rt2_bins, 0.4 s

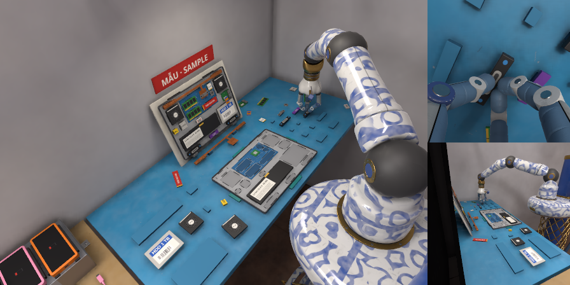R 469 -468 35, 0 0 -100, 100 0 0, 4, tips 0 -13 147, 5 4 146, -8 5 146. Base. Camera 40 474 775, 56 -49 -67, -73 -67 -12

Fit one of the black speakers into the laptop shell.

0 108 165 145 128 128 128 255 128 128 128 128 128 128 128 128 128 128 128 128
